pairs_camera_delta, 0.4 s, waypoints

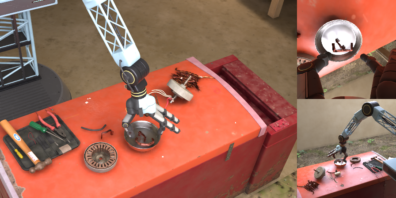R -9 130 1682, 15 83 55, 99 -13 -7, 88, tips 0 -58 176, 30 125 157, 0 54 178, -30 122 159. Camera 1324, 7 -73 -69

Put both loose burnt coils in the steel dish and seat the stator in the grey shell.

position x=-12 y=-8 z=-3 rotation rx=+0.2 ry=-4.7 rz=-3.4 grip=-21 thumb thumb_x=+0 thumb_y=+11 thumb_z=+0 index index_x=+0 index_y=+0 index_z=+0 middle middle_x=+0 middle_y=-12 middle_z=+0 ring ring_x=+0 ring_y=+3 ring_z=-2
